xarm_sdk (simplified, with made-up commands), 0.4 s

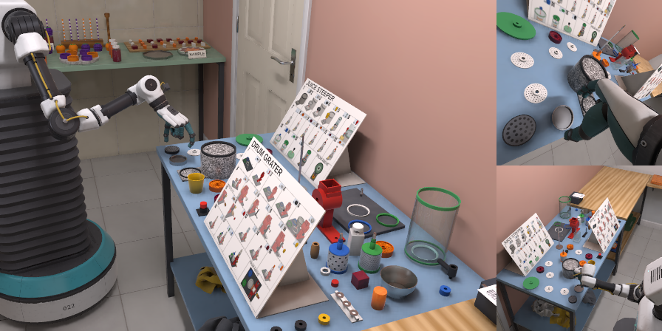R 441 -457 87, 0 0 -100, 64 -77 0, 82, tips 15 -2 124, 23 94 126, 6 96 125, -10 40 66, -21 39 59. Base. Camera -221 -1973 822, 48 75 -45, 85 -52 4
arm.set_servo_cartesian([440.9, -457.4, 86.9, 179.9, -0.1, 39.9])
arm.set_gripper_position(730)
arm.move_thumb(15.1, -2.4, 124.3)
arm.move_index(23.4, 94.4, 125.5)
arm.move_middle(6.0, 95.5, 125.3)
arm.move_ring(-10.0, 40.1, 66.2)
arm.move_little(-21.4, 39.3, 59.3)
base.move(0.0, 0.0, 0.0)

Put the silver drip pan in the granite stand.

arm.set_servo_cartesian([440.3, -457.3, 51.8, 179.9, -0.1, 39.9])
arm.set_gripper_position(560)
arm.move_thumb(15.1, 7.6, 125.5)
arm.move_index(23.9, 91.1, 125.6)
arm.move_middle(6.0, 90.1, 125.3)
arm.move_ring(-10.0, 40.1, 65.2)
arm.move_little(-20.4, 39.3, 59.3)
base.move(0.0, 0.1, 0.0)
